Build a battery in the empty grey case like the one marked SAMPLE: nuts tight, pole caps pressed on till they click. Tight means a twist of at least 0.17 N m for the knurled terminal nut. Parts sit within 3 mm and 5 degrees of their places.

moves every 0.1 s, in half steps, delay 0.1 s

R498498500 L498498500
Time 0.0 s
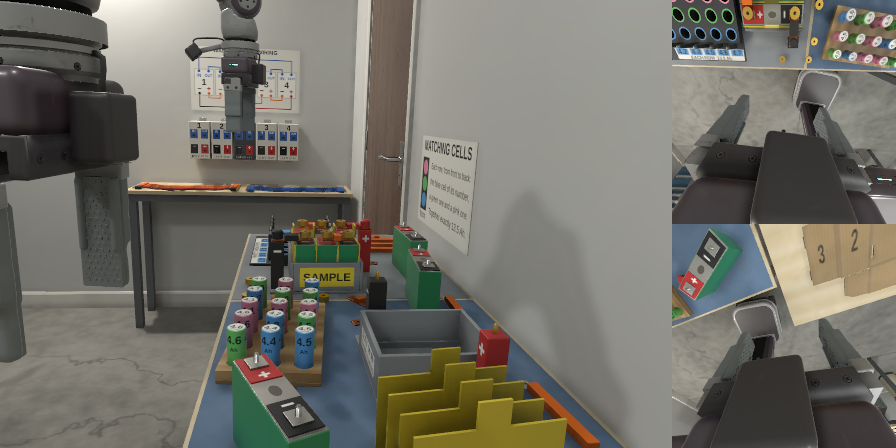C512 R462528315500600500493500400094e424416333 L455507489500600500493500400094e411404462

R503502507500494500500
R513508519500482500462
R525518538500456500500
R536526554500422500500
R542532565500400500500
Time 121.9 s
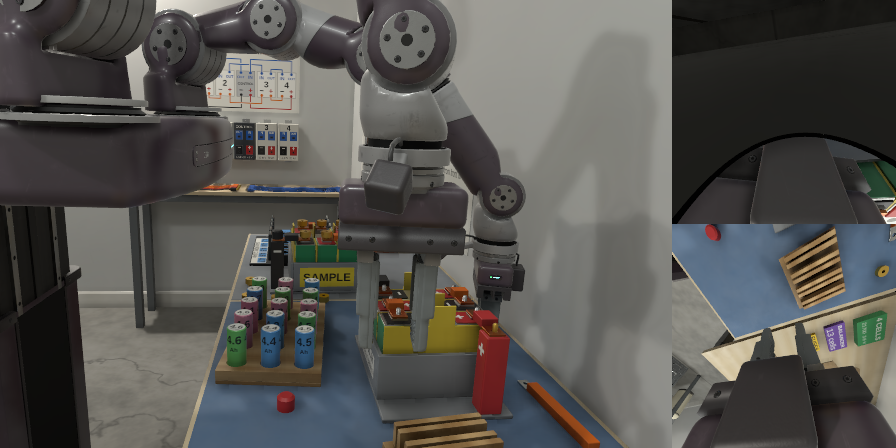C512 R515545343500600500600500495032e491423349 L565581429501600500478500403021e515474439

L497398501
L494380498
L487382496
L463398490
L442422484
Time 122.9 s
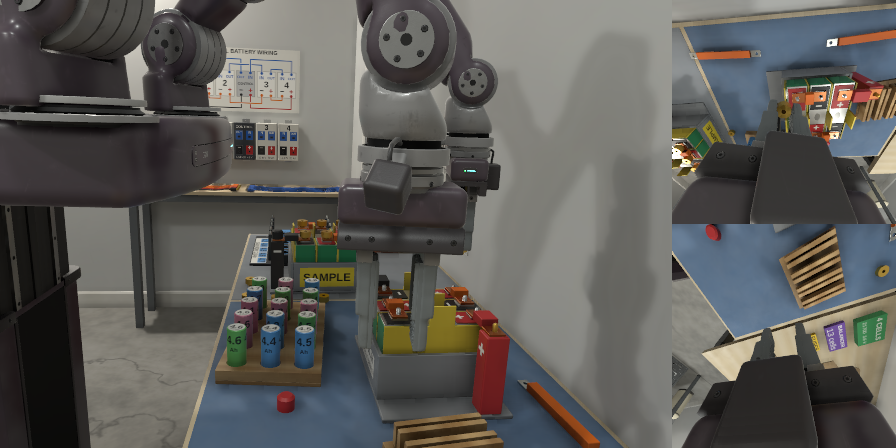C512 R515545343500600500600500495032e491423349 L547545424501600500499500400021e501436436

L456498488499392502500
L456498488500388500500
L457498489500388500500
L457498489498388499500
L457498489498388499500
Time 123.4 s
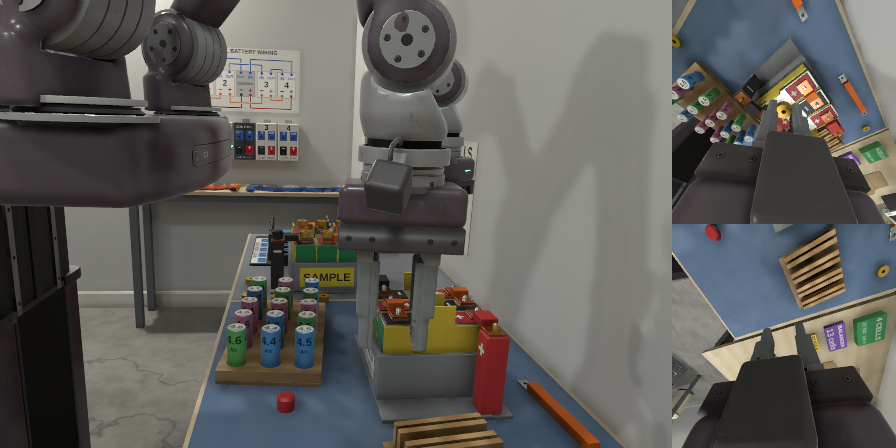C512 R515545343500600500600500495032e491423349 L536545420500600501585500447021e496431434

L457498489499388502500
L457500489499388502500
L459504489500390500500
L461506490500396500500
L469510492500426500500
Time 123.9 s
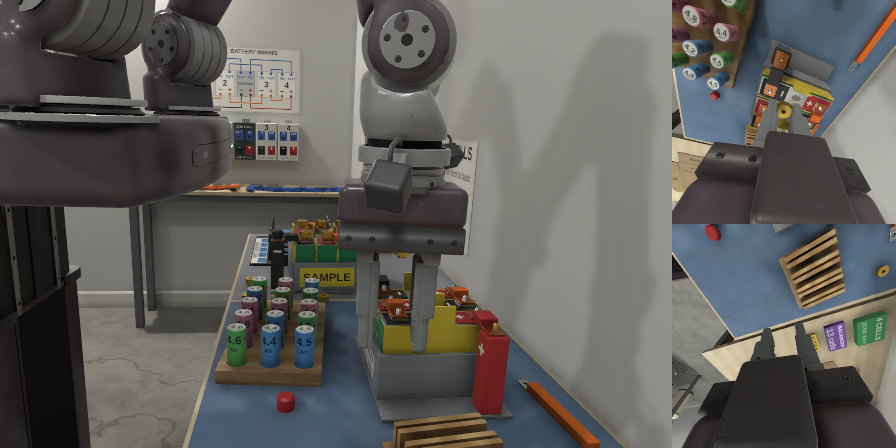C512 R515545343500600500600500495032e491423349 L525545417500600500589500546021e492429431

L478512495500462500500
L490508499500484500500
L496502501
hold
hold
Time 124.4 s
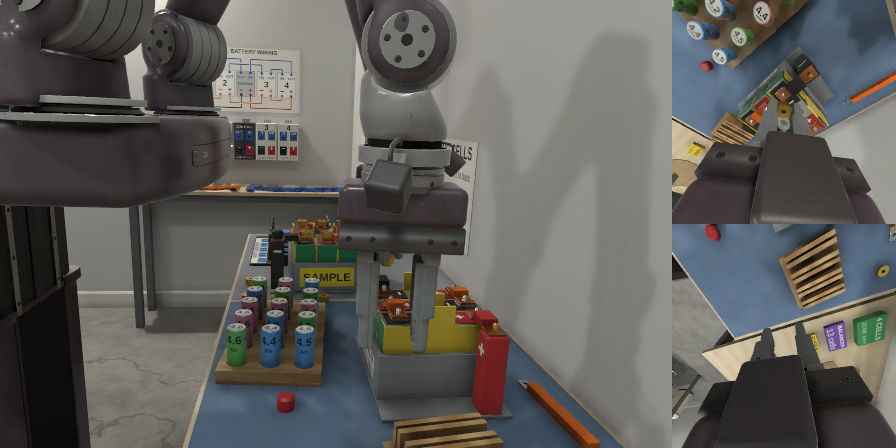C512 R515545343500600500600500495032e491423349 L521548416500600500573500568021e491430430

L497512501
L496526499
L496528499
L496526501
L497522501
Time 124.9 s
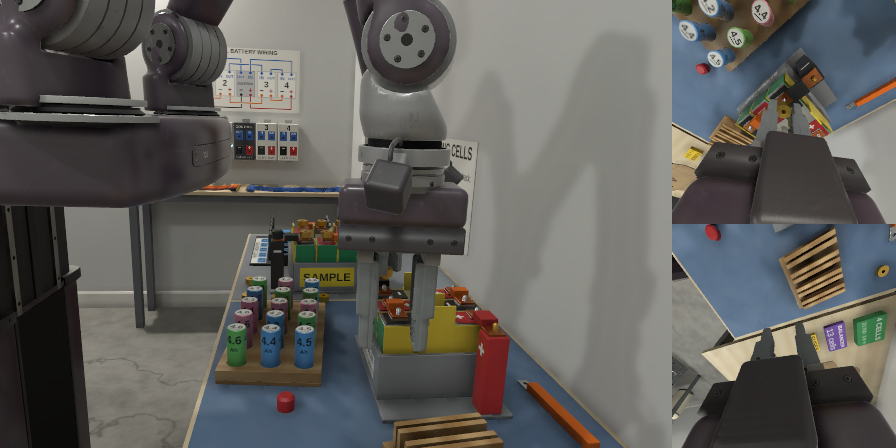C512 R515545343500600500600500495032e491423349 L521554415500600501573500568021e494434428

L497518501
hold
L497502501
hold
hold
L497502501498546499500
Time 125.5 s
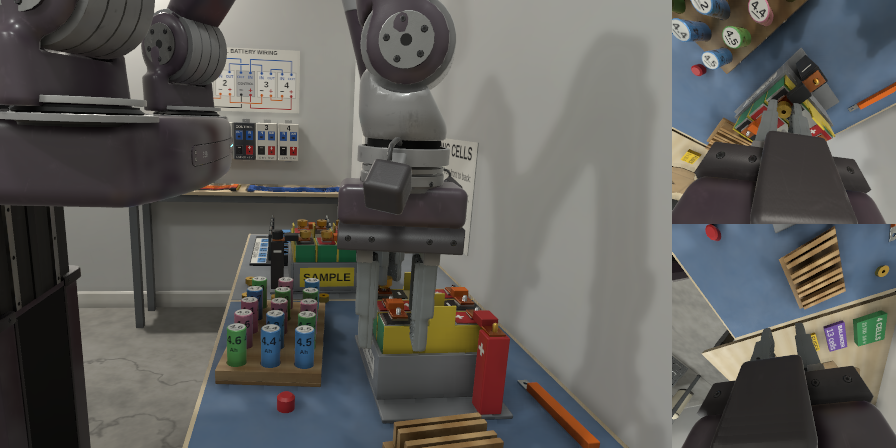C512 R515545343500600500600500495032e491423349 L521556415500600500573500568020e495436428

L497502501498594499500
L497502501500612500500
L497502501500614500500
L497502501500614500500
L497502501500614500500
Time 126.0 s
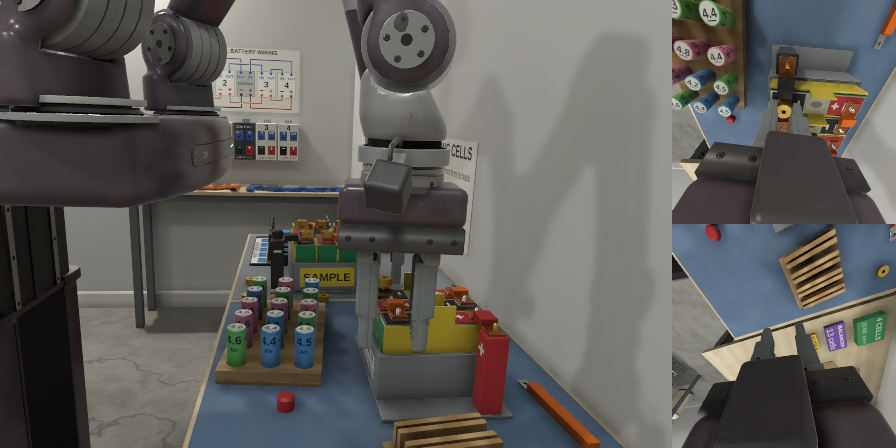C512 R515545343500600500600500495032e491423349 L521556415500600500597500478020e495436428

L497502501500616500500
L497502501500614500500
Re498500499 L497502501500614500500e508500496
L497502501500614500500
L497502501500616500500
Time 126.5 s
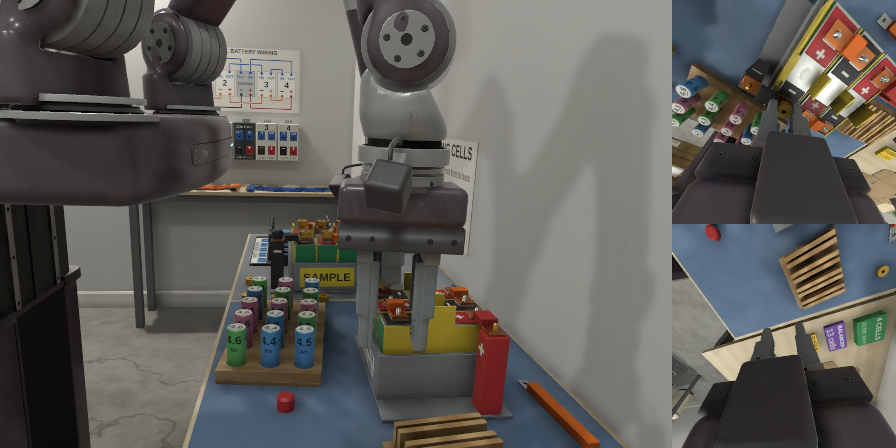C512 R515545343500600500600500495032e491423349 L521556415500600500527500404020e495435428

L497502501501614498500
L497502501501614498500
L497502501500614500500
L497502501500616500500
L497502501500616500500
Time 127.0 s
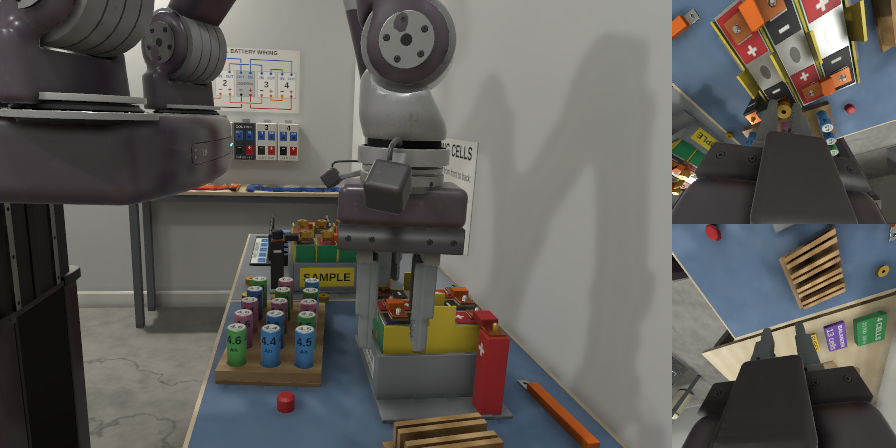C512 R515545343500600500600500495032e491423349 L521556415500600500429500430020e495435428

L497502503500614500500
L497502503500616500500
L497500501502616501500
L497500501503616499500
L497500501500614500500
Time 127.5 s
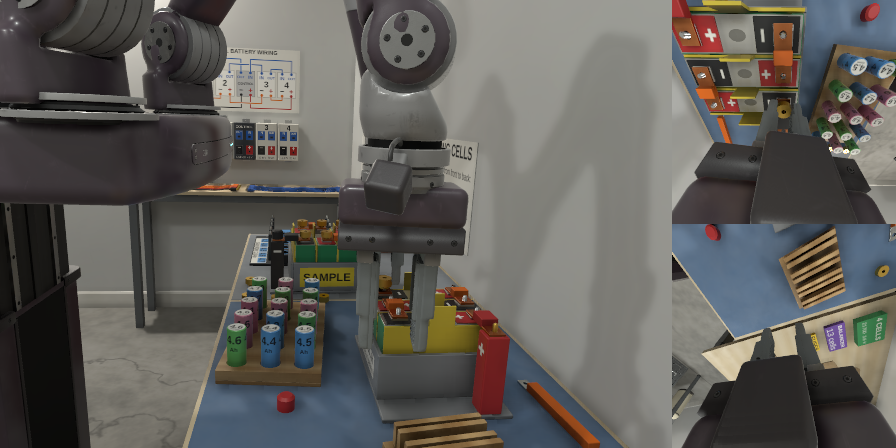C512 R515545343500600500600500495032e491423349 L521556415500600500404500529020e495436427

L497500501500614500500
L497500501498612499500
L497500501500614500500
L497500501500614500500
L497500501500606500500
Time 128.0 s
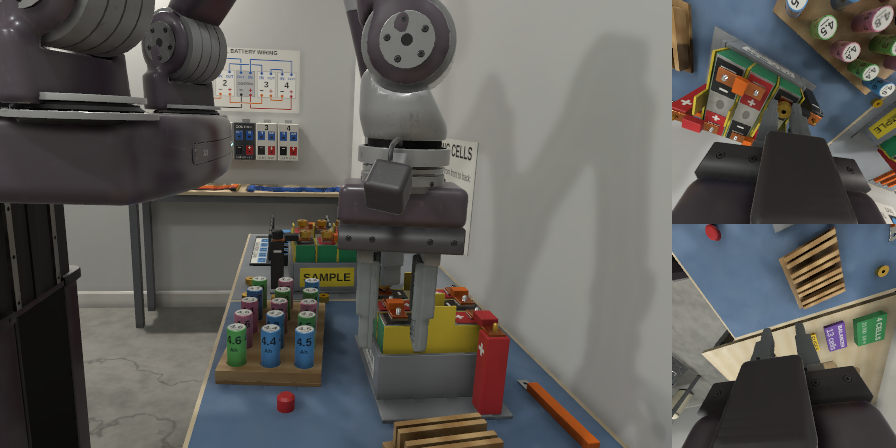C512 R515545343500600500600500495032e491423349 L521556415500600500479500598020e495436427

L497500501500566500500
L497500501500524500500
hold
hold
L497500501500500500510
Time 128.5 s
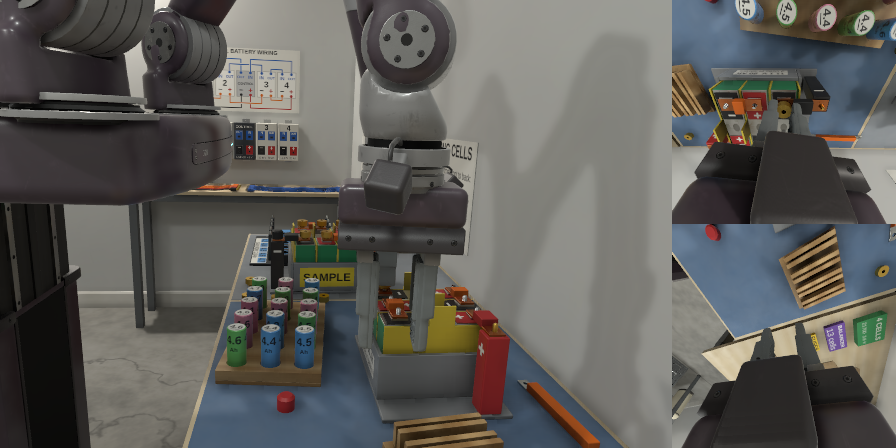C512 R515545343500600500600500495032e491423349 L521556415500600500509500600020e495436427

L497500501500500500509
L499500502498492499500
L499498502498454499500
L497496501500412500500
L497496501500392500500
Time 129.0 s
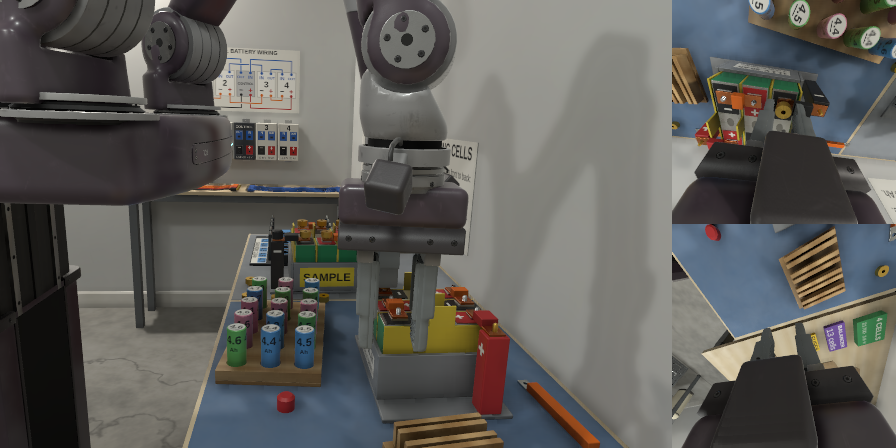C512 R515545343500600500600500495032e491423349 L521556416500600500475500597029e495436428

L497498501500388500500
L499498502500388500500
L499498502500388500500
L497498501500390500500
L497500501500390500500
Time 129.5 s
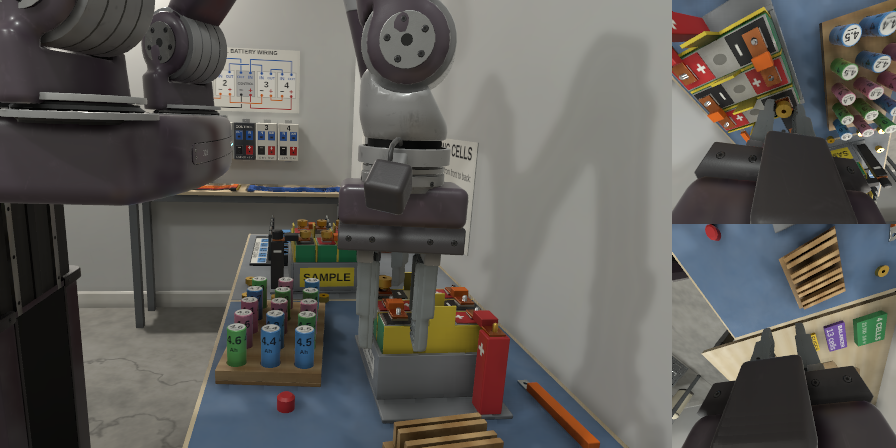C512 R515545343500600500600500495032e491423349 L521556416500600500403500526029e495436428

L497500501500388500500
L497498501500388500500
L497498501500388500500
L497498501500390500500
L497498501500388500500
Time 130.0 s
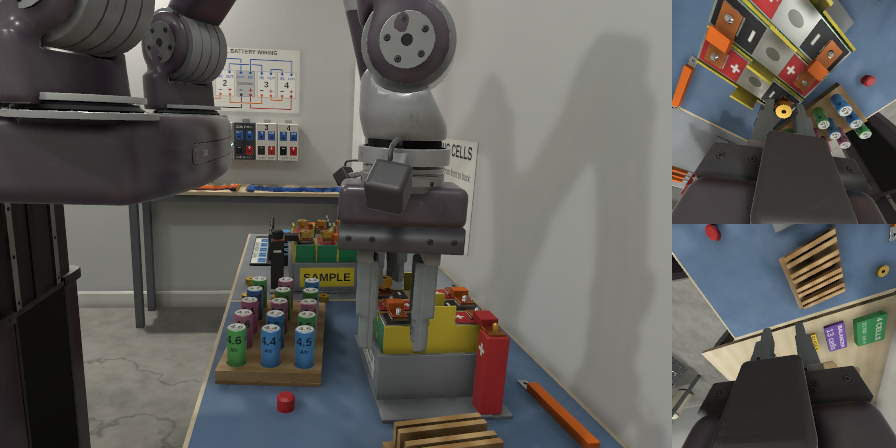C512 R515545343500600500600500495032e491423349 L521556416500600501430501428029e495436427

L499498502498388499500
L499498502498388499500
L497498501500388500500
L497498501500388500500
L498498499498388499500
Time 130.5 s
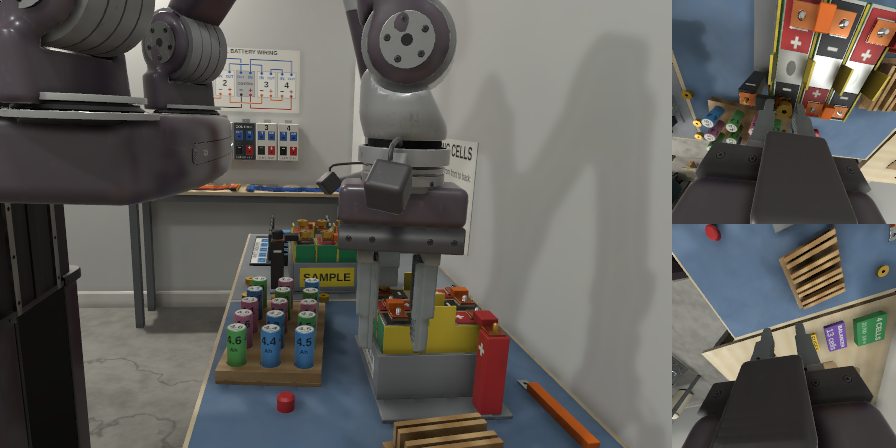C512 R515545343500600500600500495032e491423349 L521556416500600501528501404029e495436428

L498498499498386499500
L497498501500388500500
L499500502500388500500
L499500502500388500500
L497498501500386500500
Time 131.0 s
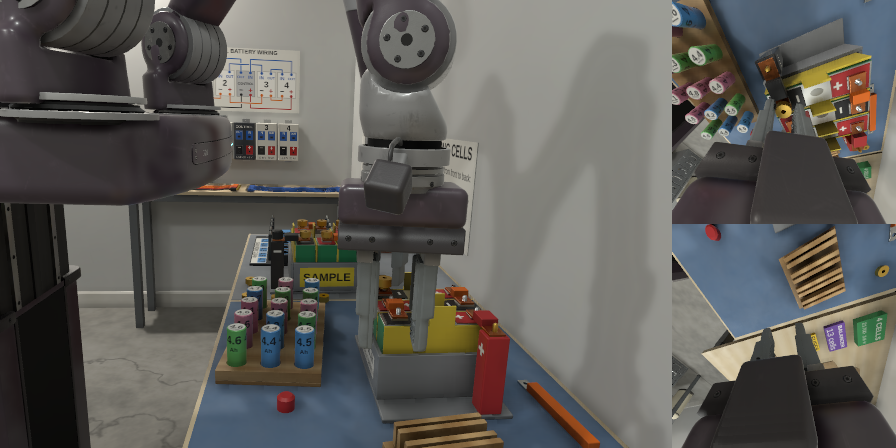C512 R515545343500600500600500495032e491423349 L521556416500600500597500477029e495436428

L497498501498388499500
L497498501498388499500
L497498501500396500472
L497498501500436500500
L499498502500476500500
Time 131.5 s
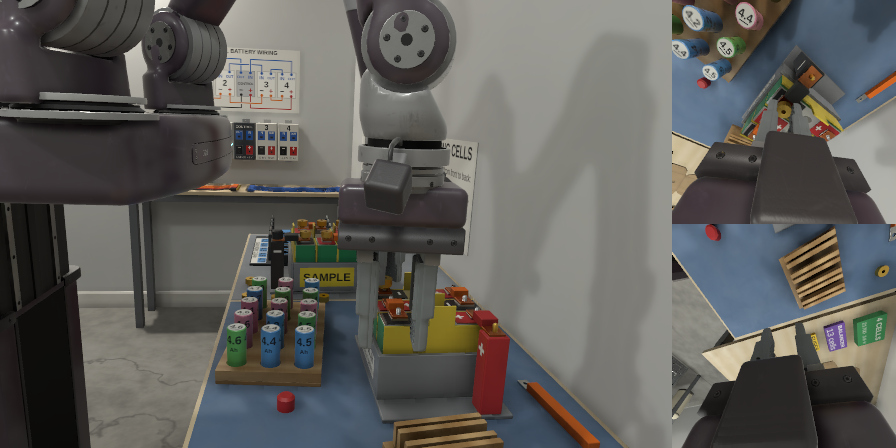C512 R515545343500600500600500495032e491423349 L521556415500600500578500563020e495436428

hold
L499500502501508498500
L499500502501548498500
L499500502500590500500
L497500501500610500500
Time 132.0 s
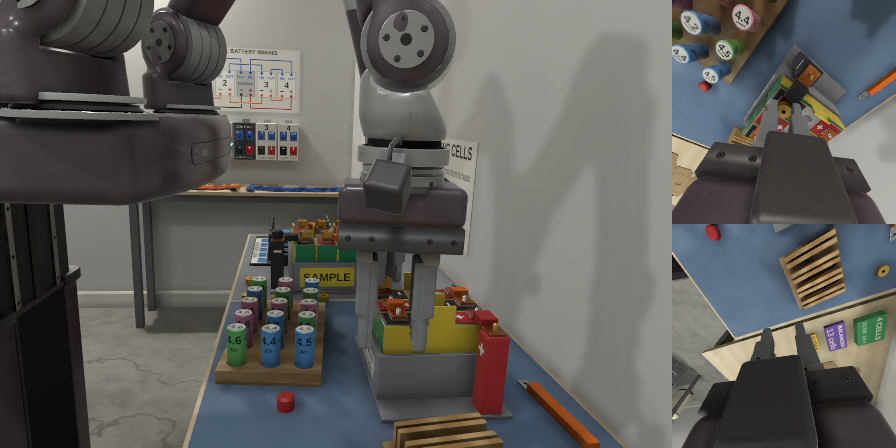C512 R515545343500600500600500495032e491423349 L521556416500600500594500535019e495436428

L497500501500612500500
L497500501500610500500
L497500501500612500500
L497500501500612500500
L497500501500614500500
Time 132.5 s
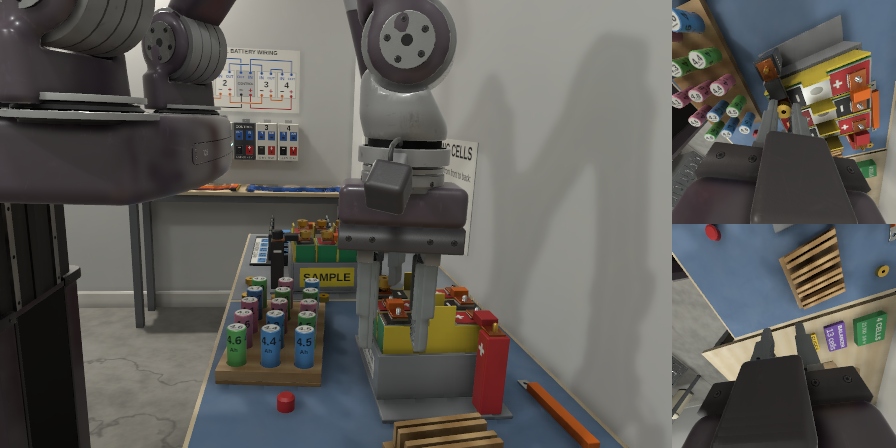C512 R515545343500600500600500495032e491423349 L521556416500600500577500436019e495436428

L497500501500614500500
L497500501500612500500
L497500501500612500500
L497500501500612500500
L497500501500610500500
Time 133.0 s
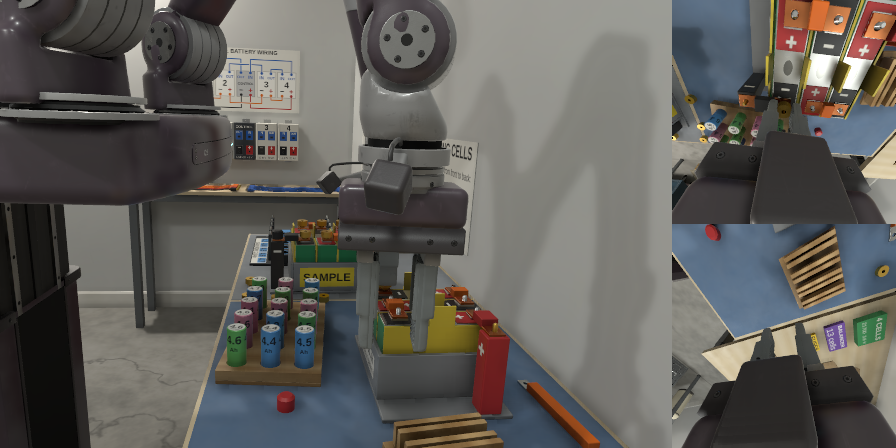C512 R515545343500600500600500495032e491423349 L521556415500600500481500402019e495436428

L497500501500612500500
L497500503500612500500
L497500503500612500500
L497500503500610500500
L497500501500612500500
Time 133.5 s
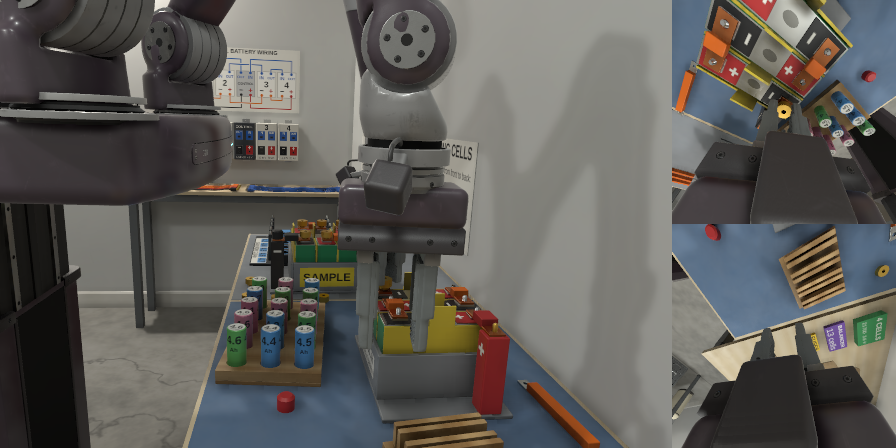C512 R515545343500600500600500495032e491423349 L521556415500600500405500469019e495436428

L497500501500612500500
L497500503500612500500
L499500504500612500500
L499500502500612500500
L499500502500612500500
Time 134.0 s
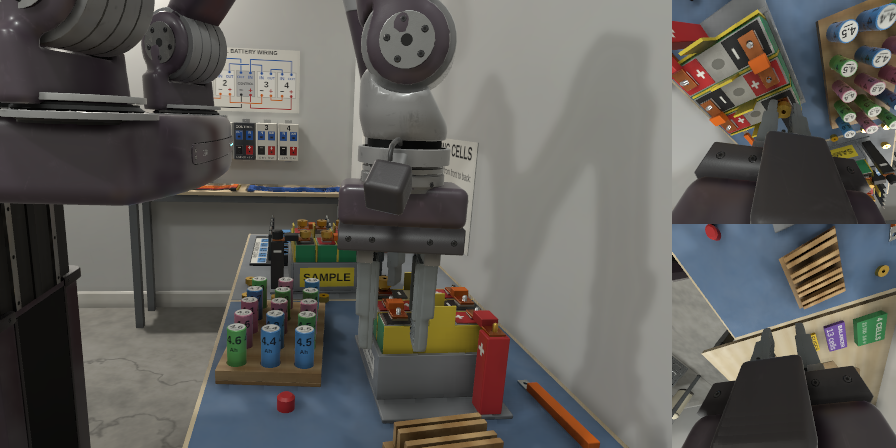C512 R515545343500600500600500495032e491423349 L521556415500600500426500567019e495436428

L499500502500612500500
L499500502500610500500
L499500502500604500500
L499500502500566500500
L499500502500524500500
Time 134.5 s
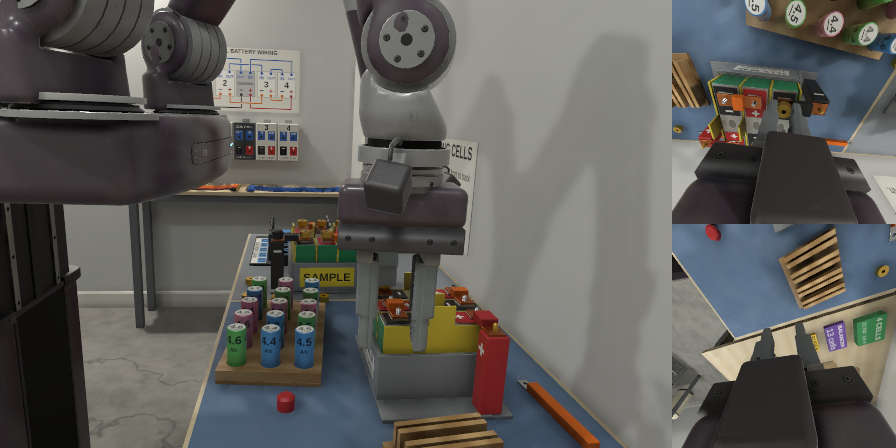C512 R515545343500600500600500495032e491423349 L521556415500600500507500600019e495436428

hold
hold
L499500502500500500510
L499500502500500500509
hold
L497498501
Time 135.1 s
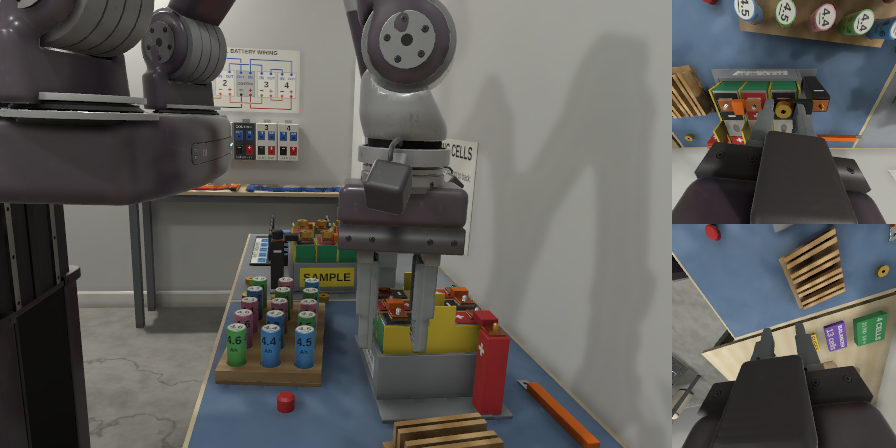C512 R515545343500600500600500495032e491423349 L521556416499600500509500600029e495436428

L497498501501492498500
L497496501501452498500
L497496501498410499500
L497498501498392499500
L497500501500388500500
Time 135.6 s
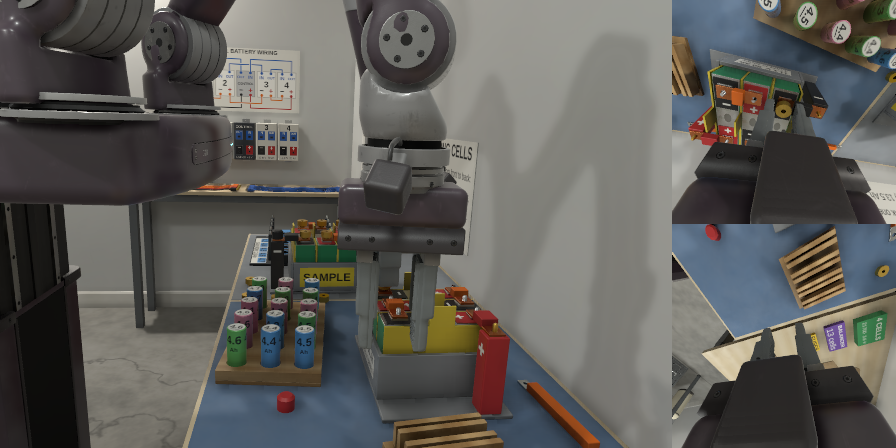C512 R515545343500600500600500495032e491423349 L521556416500600500465500594028e495436428

L497498501500388500500
L497498501500386500500
L497498501499388502500
L497498501499388502500
L499498502500388500500
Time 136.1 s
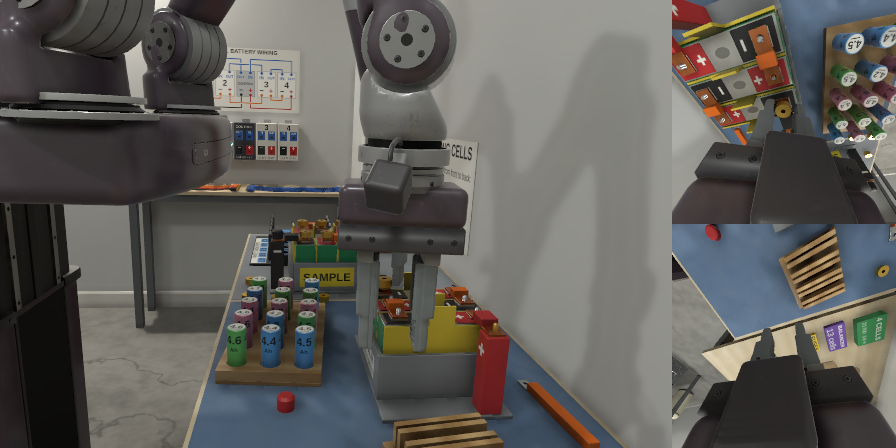C512 R515545343500600500600500495032e491423349 L521556415500600500401500516028e495436428

L499500502500386500500
L497500501500388500500
L497498501500388500500
L497498501500388500500
L497498501500388500500
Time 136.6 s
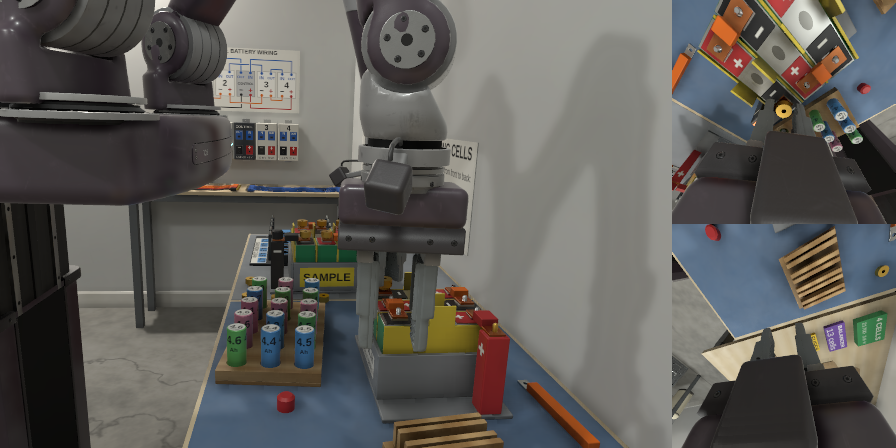C512 R515545343500600500600500495032e491423349 L521556416500600500438500422028e495436428

L497498501500386500500
L500498500500388500500
L500498500500388500500
L497498501500388500500
L497498501498388499500
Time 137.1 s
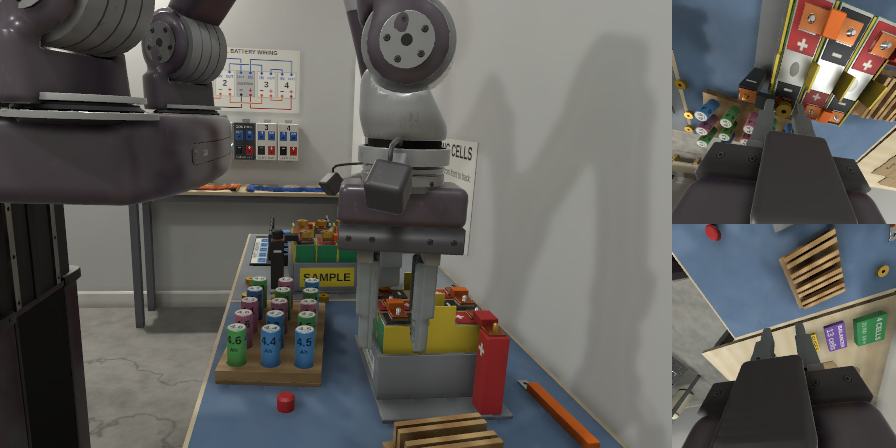C512 R515545343500600500600500495032e491423349 L521556415500600500538501408028e495436428

L497500501499390497500
L497500501500388500500
L497500501500386500500
L499498502500390500500
L497498501500388500500
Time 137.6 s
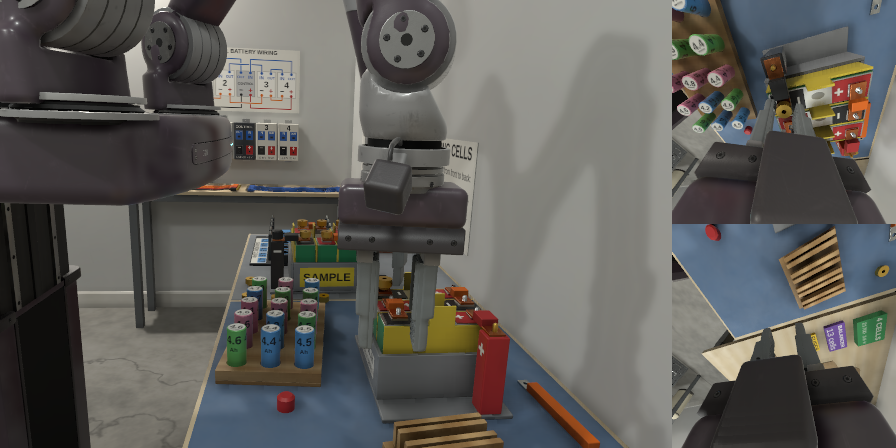C512 R515545343500600500600500495032e491423349 L521556416500600500599500488028e495436428

L497500501500388500500
L497500501500396500472
L499498502500434500500
hold
hold
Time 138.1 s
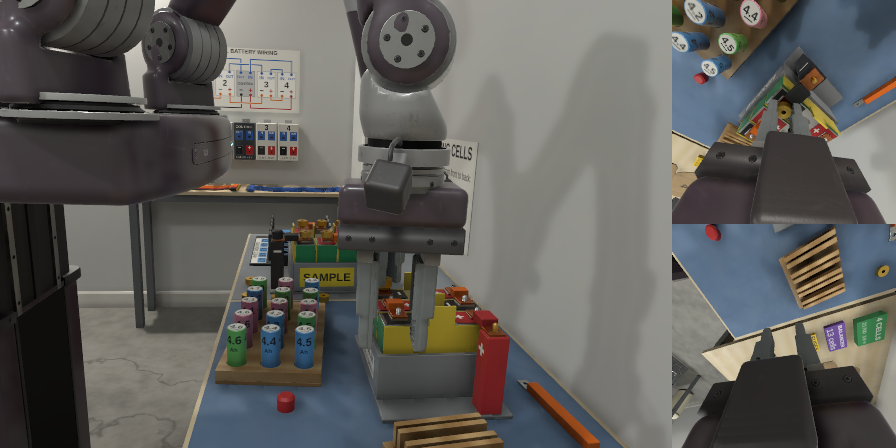C512 R515545343500600500600500495032e491423349 L521556416499600500577500564020e495436428

L499498502501508498500
L499498502501548498500
L499498502500590500500
L499498502500608500500
L497498501498610499500
